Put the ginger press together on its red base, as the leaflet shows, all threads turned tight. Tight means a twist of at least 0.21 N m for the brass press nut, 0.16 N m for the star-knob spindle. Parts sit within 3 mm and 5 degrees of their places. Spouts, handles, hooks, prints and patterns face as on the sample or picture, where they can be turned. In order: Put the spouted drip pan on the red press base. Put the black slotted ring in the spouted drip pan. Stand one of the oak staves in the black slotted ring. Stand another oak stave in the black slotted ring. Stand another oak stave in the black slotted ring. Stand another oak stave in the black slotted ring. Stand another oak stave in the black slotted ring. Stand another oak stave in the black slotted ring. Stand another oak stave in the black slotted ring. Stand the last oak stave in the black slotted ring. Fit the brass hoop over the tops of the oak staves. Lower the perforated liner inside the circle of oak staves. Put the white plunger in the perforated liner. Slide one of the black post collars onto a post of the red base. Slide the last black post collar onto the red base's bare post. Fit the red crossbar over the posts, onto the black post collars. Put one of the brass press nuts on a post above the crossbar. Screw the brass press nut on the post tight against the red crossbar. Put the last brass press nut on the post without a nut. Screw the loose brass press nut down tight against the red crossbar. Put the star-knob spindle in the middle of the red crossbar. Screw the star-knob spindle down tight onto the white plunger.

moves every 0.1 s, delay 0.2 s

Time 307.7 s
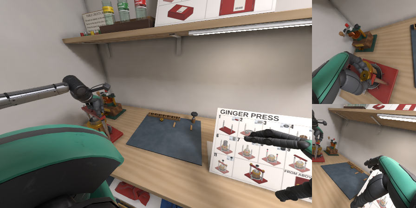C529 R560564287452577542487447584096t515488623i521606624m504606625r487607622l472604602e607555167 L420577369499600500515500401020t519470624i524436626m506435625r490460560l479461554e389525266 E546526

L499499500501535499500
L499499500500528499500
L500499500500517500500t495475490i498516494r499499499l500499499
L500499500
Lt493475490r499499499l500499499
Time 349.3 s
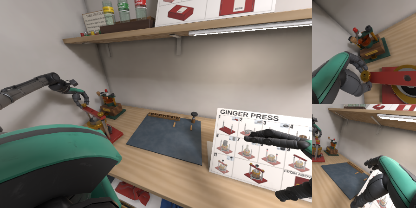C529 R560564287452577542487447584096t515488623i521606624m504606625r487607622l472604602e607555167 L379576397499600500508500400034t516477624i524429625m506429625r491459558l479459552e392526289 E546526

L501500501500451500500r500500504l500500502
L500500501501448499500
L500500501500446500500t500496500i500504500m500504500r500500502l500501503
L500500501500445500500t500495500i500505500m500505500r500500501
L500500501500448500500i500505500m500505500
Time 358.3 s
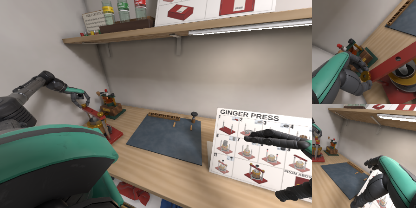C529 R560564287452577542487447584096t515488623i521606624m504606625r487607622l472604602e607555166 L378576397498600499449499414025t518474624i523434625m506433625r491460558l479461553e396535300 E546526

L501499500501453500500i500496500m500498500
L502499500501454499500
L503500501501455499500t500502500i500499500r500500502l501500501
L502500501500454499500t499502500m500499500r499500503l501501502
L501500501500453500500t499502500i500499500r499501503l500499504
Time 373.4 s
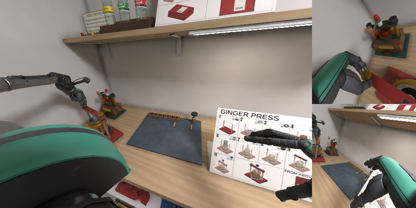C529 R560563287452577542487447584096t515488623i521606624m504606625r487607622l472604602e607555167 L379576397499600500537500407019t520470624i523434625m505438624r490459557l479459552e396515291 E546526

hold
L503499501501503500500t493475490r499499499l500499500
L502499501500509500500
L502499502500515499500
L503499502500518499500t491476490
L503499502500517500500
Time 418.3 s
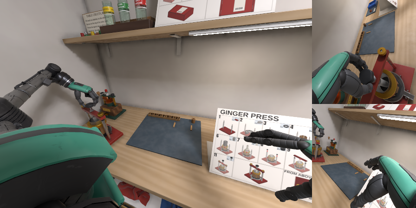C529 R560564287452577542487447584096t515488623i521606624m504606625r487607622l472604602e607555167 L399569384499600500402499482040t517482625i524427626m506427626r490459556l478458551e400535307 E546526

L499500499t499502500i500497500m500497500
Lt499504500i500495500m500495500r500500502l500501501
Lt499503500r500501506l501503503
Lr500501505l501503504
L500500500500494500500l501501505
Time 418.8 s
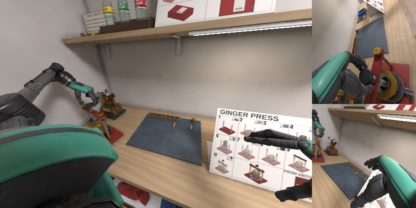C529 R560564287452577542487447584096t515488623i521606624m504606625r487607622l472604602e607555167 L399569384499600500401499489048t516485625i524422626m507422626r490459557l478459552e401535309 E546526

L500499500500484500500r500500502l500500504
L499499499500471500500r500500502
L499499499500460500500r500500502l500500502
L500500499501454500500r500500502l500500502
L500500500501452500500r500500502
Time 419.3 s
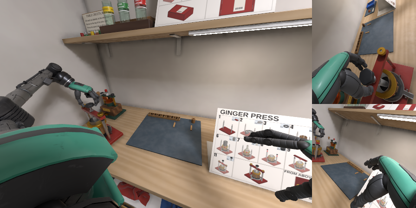C529 R560564287452577542487447584096t515488623i521606624m504606625r487607622l472604602e607555167 L399569384498600499408498460051t515486625i524421626m507420626r490460563l478461558e394535296 E546526

L501500500501451500500
L501499500501451500500
L500499500501451500500
L500499500500451500500
L501499500500452500500
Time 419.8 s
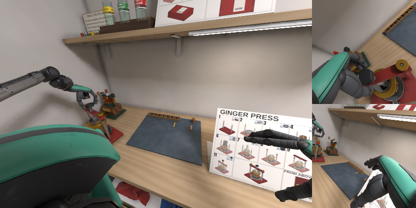C529 R560564287452577542487447584096t515488623i521606624m504606625r487607622l472604602e607555167 L399569383499600500472499404051t515486625i524421626m507420626r490460565l478461559e390524277 E546526

L501500500501452500500e515463506
L501500500501451500500
L500500501501451499500
L500500501500451499500t500495500i499505500m500505500
L499500500500450500500
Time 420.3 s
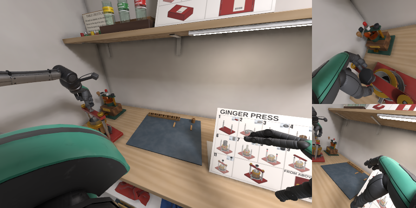C529 R560564287452577542487447584096t515488623i521606624m504606625r487607622l472604602e607555167 L399569383499600500555500417051t515486625i524421626m507420626r490460565l478461559e397506281 E546526

L500500500500455500500t500495500i500505500m500506500
L501500500500464500500t499495500i500505500m500506500r500500501
L500500500t500494499i500503499m500503499
L500500499499505500500t501483496i499508498m499508497r500499498l501500498
L500500499499526500500t503473492i499512497m499512495r500500497
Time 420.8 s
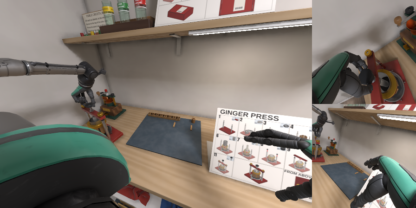C529 R560564287452577542487447584096t515488623i521606624m504606625r487607622l472604602e607555167 L399569383499600500597501478041t515482625i524426626m507426626r490460566l478461559e403504295 E546526

L499500499500540499500t503471491i498513497m499513495l501499497
L499500499500547499500t502470491i498515496m500515495r500500497
L499500499500549500500i498516497r500500497l501500498
L500500500500549500500t501472492l500500498
L500500500500549499500i499515497m500514496r500500497l500500498
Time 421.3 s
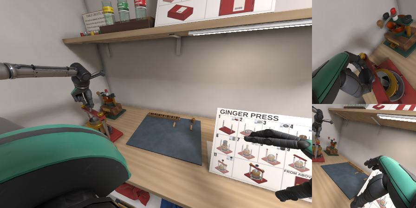C529 R560564287452577542487447584096t515488623i521606624m504606625r487607622l472604602e607555167 L399569383500600499569500427037t516479624i523427625m506427625r490460562l479460556e397506281 E546526

L500500500500549499500t500474493i499514497m500513496l500500498
L499500500501548499500t500477494i499513497m500512497r500499497l500499498
L500500500501548499500t500479495i499511498m500511497l500499498
L500500500500549500500t500481495m500510497r500499498l500499498
L500500500500550500500t500482496i498510498
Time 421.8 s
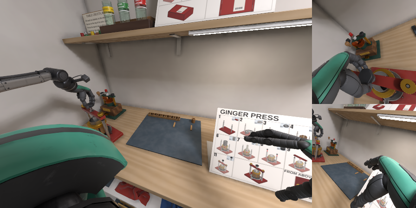C529 R560564287452577542487447584096t515488623i521606624m504606625r487607622l472604602e607555167 L399569383500600500488500401038t516480624i524427625m506427625r490460558l479460553e390524276 E546526

L500500500500550500500m500509497r500499499l500499499
L500500500500549500500t500481496
L500500500500549501500t500479495i499511498m500510497r499499499
L500500500500544501500t500489498i500505499m500505499
L500500500500535500500t500500499i501500500m500500501r500501500
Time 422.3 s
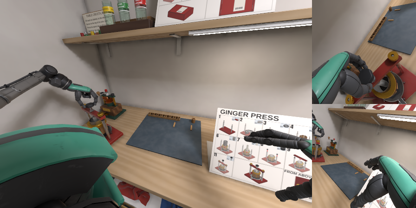C529 R560564287452577542487447584096t515488623i521606624m504606625r487607622l472604602e607555167 L399569383499600500415499447038t516480624i523427625m506427625r490459557l478458551e394535296 E546526

L500500500500523500500t500501500i500499500m500499500l500501500
L500500500499511501500t500501500i499498500m500498500
Lt499501500i499497500m500497499
Lt499502500i500497500m500497500
Lt499505500i500496500m500496500r500500502l500500502
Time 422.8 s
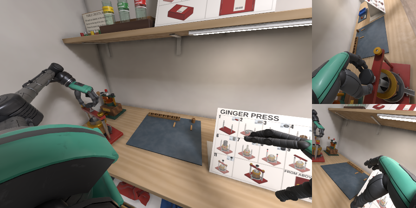C529 R560564287452577542487447584096t515488623i521606624m504606625r487607622l472604602e607555167 L399569384499600500401499489043t516483624i524425625m506425625r490459557l478459551e400535309 E546526

Lt500503500r500499505l501501503
Lr500501505l501503504
L500499500500492500500r500500503l501501505
L500499500500481500500r500500502
L499499499500468500500r500500502
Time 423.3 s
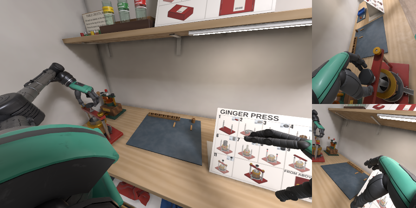C529 R560564287452577542487447584096t515488623i521606624m504606625r487607622l472604602e607555167 L399569384498600499401498488050t515486624i523421625m506421625r490460561l479461555e400535307 E546526

L499500499501458500500t499500500l500500502
L500500499501453500500r500500502
L501499499501451500500r500500502
L501499500501451500500l500500501
L500499500501451500500r500500502
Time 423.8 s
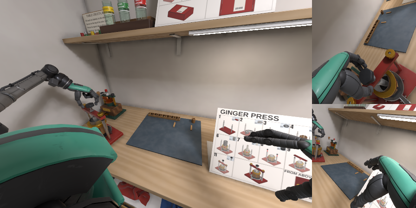C529 R560564287452577542487447584096t515488623i521606624m504606625r487607622l472604602e607555167 L399569384498600499430498429050t515486624i523421625m506421625r490460564l479461559e390532285 E546526

L500500500501452500500
L501499500501453500500
L501499500501453499500
L501500500500453499500
L501500501500452499500
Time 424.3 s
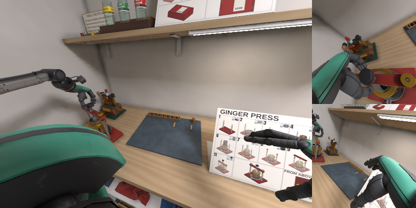C529 R560564287452577542487447584096t515488623i521606624m504606625r487607622l472604602e607555167 L399569383499600500509500400050t515486624i523421625m506421625r490460566l478461560e393513275 E546526

L500500501500451500500
L500500501500451500500t500494500i500506500m500506500
L500500501501451500500t500489500i500511500m500511500
L500500500500455500500t501495500i500502500m500502500r500500499
L500500499500464500500t501488498i500504499m500504498r500500498l501500498
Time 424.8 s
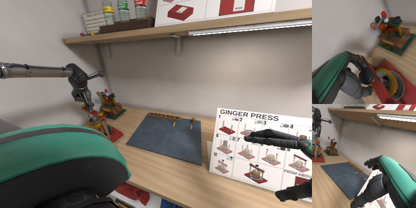C529 R560564287452577542487447584096t515488623i521606624m504606625r487607622l472604602e607555167 L399569383500600500582500443045t515484624i523424625m506424625r490460566l478461560e402501289 E546526

L500501499500476500500t503477494i499509497m500509496r500500497
Lt503472492i499514497m500513496r500500497l501500497
L499500500499504500500i498513497m500513496r500500497
L499500500499518500500t504472492i498515497m500515496r500500497l500500498
L499500500500532499500r499500497l500500498
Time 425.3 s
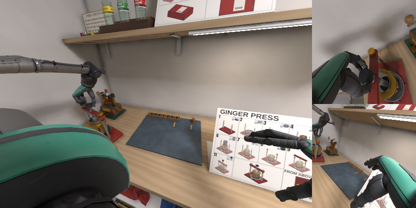C529 R560564287452577542487447584096t515488623i521606624m504606625r487607622l472604602e607555167 L399569383499600500599501485037t514479624i524427625m506426625r491460563l479461557e405502297 E546526

L499500499500544499500r499500497l500500498
L499501500500552500500r500500497l500499498
L500501500500554500500
L500501500500553499500t501471491r500499498l500499498
L500501500500551499500
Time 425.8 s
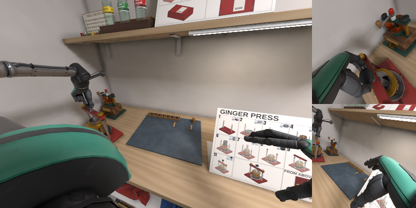C529 R560564287452577542487447584096t515488623i521606624m504606625r487607622l472604602e607555167 L399569383499600499565500424037t516479624i524427625m506428625r490460559l479460554e398505281 E546526

L501501500501549499500
L501501500501548500500r500499499l500499498
L501500500500547500500
L501500500500542500500
L501500500500534500500t498472491i499516496r499499499
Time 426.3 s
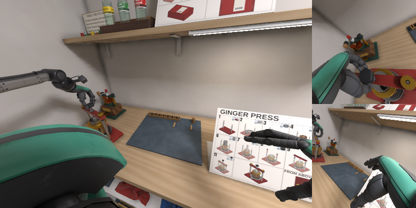C529 R560564287452577542487447584096t515488623i521606624m504606625r487607622l472604602e607555167 L399569383499600500481500402037t517479624i524427625m506427625r490459557l478459551e390525277 E546526

L502500500500521500500
L502500499
Lt492471491m500511496r500499500
hold
Lt497477494i499513497m501509497
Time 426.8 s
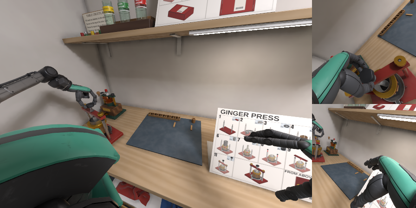C529 R560564287452577542487447584096t515488623i521606624m504606625r487607622l472604602e607555167 L399569384500600500445500417036t521479624i523427625m505429625r490458556l478458551e390531282 E546526

Lt497491498i500505499m501503499
Lt501500500i500499500m501500500r500501500
Lt500501500i500499500m501499500
Lt501501500i500498500m500499500
Lt500502500i500497500m500498500
Lt500505500i500495500m500495500r500500501l500500501
Lt496507500i500495500m501493500r500500503l500501503
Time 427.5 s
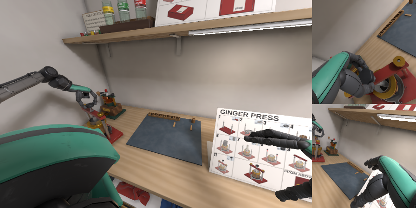C529 R560564287452577542487447584096t515488623i521606624m504606625r487607622l472604602e607555167 L399569383500600500444500417042t522482624i524425625m505426625r490458556l478458551e390531283 E546526

Lt495504500i500497500r500501503l501503504
Lr500501507l500501504
Lt497499500m501500500l500501502
L500497500l500500502
L501494499t499502500i500498500m500498500r500500502l501500502
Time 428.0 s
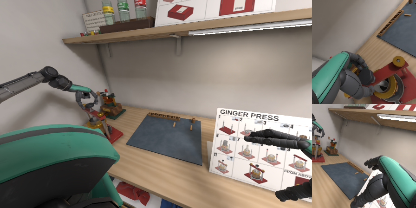C529 R560564287452577542487447584096t515488623i521606624m504606625r487607622l472604602e607555167 L399569383499600500444500417053t517487624i524420625m506419625r490459562l478460555e390531283 E546526

L504490495t499508500i500492500m500492500r500500502
L508488488t499513500i500487500m500487500l501500502
L514486479t499517500i500487500m500484500l500500502
L521486471t500517499i500486500m500483500
L527487464t500513499i500490500m500486500
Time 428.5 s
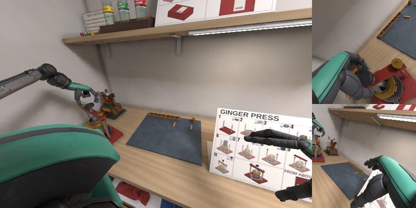C529 R560564287452577542487447584096t515488623i521606624m504606625r487607622l472604602e607555167 L401565380499600500444500417071t515496624i524410626m506410625r490459566l479461558e389529278 E546526

L530489459l501500501e498502464
L528491461i500495499e498513469
L524493466t500501500e498523477
L518494475e499521487
L512496484e500517495
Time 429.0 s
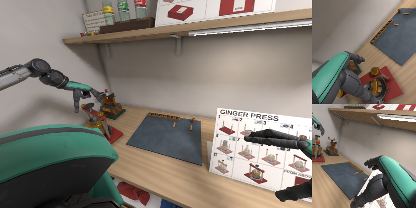C529 R560564287452577542487447584096t515488623i521606624m504606625r487607622l472604602e607555167 L416559361499600501444500417096t515512623i524396625m507394626r490459566l479461559e388533262 E546526

L506498492e500511500
Le500505502
hold
hold
L500500500
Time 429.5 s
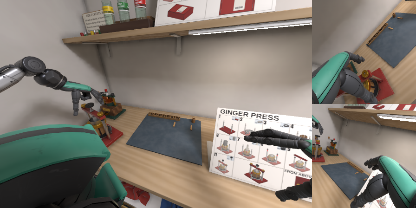C529 R560563287452577542487447584096t515488623i521606624m504606625r487607622l472604602e607555167 L420558355499600500444500417096t515513623i524396625m507393625r490459566l479461559e388538260 E546526

hold
hold
hold
hold
hold
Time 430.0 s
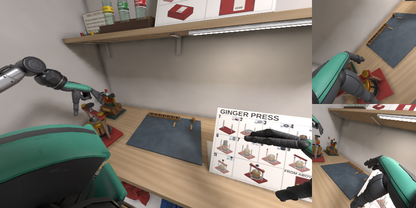C529 R560564287452577542487447584096t515488623i521606624m504606625r487607622l472604602e607555167 L420558355500600500444500417096t515513623i524396625m507393625r490459566l479461559e388538260 E546526

hold
hold
hold
hold
hold
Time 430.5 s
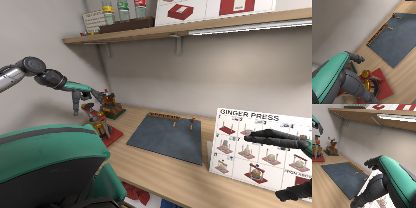C529 R560564287452577542487447584096t515488623i521606624m504606625r487607622l472604602e607555167 L420558355500600500444500417096t515513623i524396625m507393625r490459566l479461559e388538260 E546526

done
